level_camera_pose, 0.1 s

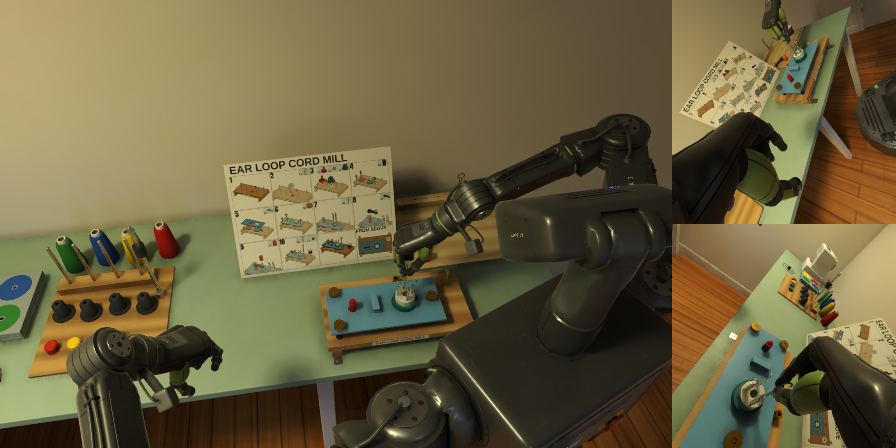R 129 835 677, -9 100 -2, -100 -9 -3, 0, tips 15 40 124, 16 52 126, 7 45 63, -10 43 56, -22 42 50. L -253 774 404, 1 100 0, -61 0 -79, 25, tips 15 -19 125, 15 -74 125, 7 -44 74, -10 -40 66, -21 -39 60. Base. Camera 1770, -2 71 70, 100 3 0
R532709419491600498400491497000t500500500i500500500m500500500r500500500l500500500 L437694351501600500439500421025t500500500i500500500m500500500r500500500l500500500 B500500500

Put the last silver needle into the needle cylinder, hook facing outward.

Rt504512496i502488496 L437694351501600499439500421025r500500499l499500500
